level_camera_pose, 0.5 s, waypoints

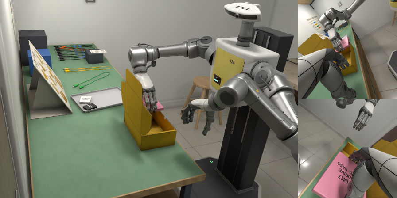R 35 609 1170, 1 100 0, 41 -1 -91, 104, tips 7 -26 126, 25 117 131, 7 116 134, -11 117 128. L 226 555 919, -5 100 7, 62 9 -78, 69, tips 12 -9 134, 25 -94 136, 7 -94 135, -11 -94 131. Base. Camera 1510, 3 44 90, 100 -7 0
R509652542501600500541499409104t500500500i500500500m500500500r500500500 L557639480495600507562509422069t500500500i500500500m500500500r500500500 B500500500

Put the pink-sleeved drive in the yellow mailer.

R513653521500600499538499408104t495527508i500488503m499487501r500497501 L557639480494600507562509422069m500500501
